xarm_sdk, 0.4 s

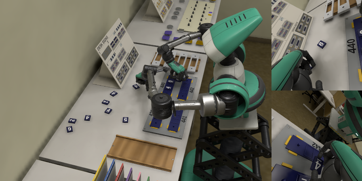R 327 -227 825, -3 14 -99, -97 25 6, 21, tips 16 22 107, 17 70 108, 6 45 63, -10 43 56, -22 42 51. L 513 -121 825, 1 1 -100, -49 87 0, 25, tips 16 -19 106, 16 -74 107, 6 -44 74, -10 -40 66, -22 -39 59. Base. Camera 236 1417 2023, 17 -77 -62, -98 -21 0
right.set_servo_cartesian([327.4, -227.2, 825.4, 176.4, 7.3, -104.9])
right.set_gripper_position(183)
right.move_thumb(16.4, 21.8, 107.0)
right.move_index(16.8, 70.0, 107.8)
right.move_middle(6.2, 44.9, 62.7)
right.move_ring(-10.2, 43.2, 55.7)
right.move_little(-22.2, 41.8, 50.6)
left.set_servo_cartesian([513.2, -120.9, 824.8, 179.8, 0.5, -150.6])
left.set_gripper_position(218)
left.move_thumb(16.4, -19.4, 106.0)
left.move_index(16.4, -74.4, 107.4)
left.move_middle(6.3, -43.6, 74.1)
left.move_ring(-9.8, -40.1, 65.7)
left.move_little(-21.7, -39.3, 59.2)
base.move(0.0, 0.0, 0.0)

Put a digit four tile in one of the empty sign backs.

right.set_servo_cartesian([327.3, -226.9, 825.6, 176.4, 7.3, -104.9])
right.set_gripper_position(50)
right.move_thumb(16.2, 29.7, 104.0)
right.move_index(18.1, 60.9, 104.5)
right.move_middle(6.2, 44.9, 62.6)
right.move_ring(-10.4, 42.6, 55.9)
right.move_little(-21.7, 41.8, 50.9)
left.set_servo_cartesian([513.1, -120.8, 824.9, 179.7, 0.6, -150.6])
left.set_gripper_position(216)
left.move_thumb(16.3, -19.4, 105.9)
left.move_middle(6.3, -43.6, 74.2)
left.move_little(-21.6, -39.3, 59.0)
base.move(8.3, -39.3, 8.8)
